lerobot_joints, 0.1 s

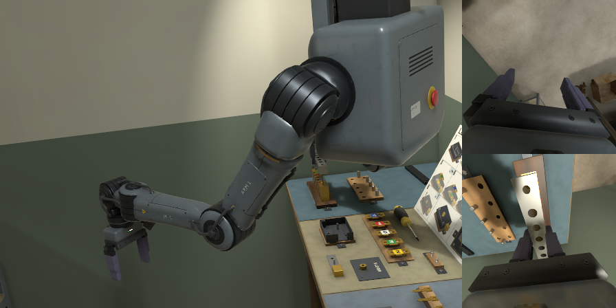R joints 17 18 24 84 26 -99 -1, 477 -577 138, 11 -14 -98, 79 61 0, 28. L joints 32 -1 0 65 -7 -98 8, 609 222 94, 0 0 -100, 0 100 0, 94. Torso joints 536. Camera -462 1088 777, 60 -75 -29, -80 -59 -12
{"right_j1.pos": 17.5, "right_j2.pos": 17.8, "right_j3.pos": 24.4, "right_j4.pos": 84.4, "right_j5.pos": 26.0, "right_j6.pos": -99.4, "right_j7.pos": -1.1, "right_grip.pos": 30, "left_j1.pos": 32.3, "left_j2.pos": -1.3, "left_j3.pos": -0.5, "left_j4.pos": 65.1, "left_j5.pos": -7.2, "left_j6.pos": -97.5, "left_j7.pos": 8.3, "left_grip.pos": 100, "t1.pos": 536.0}

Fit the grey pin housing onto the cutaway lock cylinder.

{"right_j1.pos": 17.3, "right_j2.pos": 17.5, "right_j3.pos": 24.4, "right_j4.pos": 84.0, "right_j5.pos": 26.3, "right_j6.pos": -98.8, "right_j7.pos": -0.7, "right_grip.pos": 0, "left_j1.pos": 32.3, "left_j2.pos": -1.4, "left_j3.pos": -0.5, "left_j4.pos": 65.1, "left_j5.pos": -7.2, "left_j6.pos": -97.5, "left_j7.pos": 8.3, "left_grip.pos": 100, "t1.pos": 536.1}
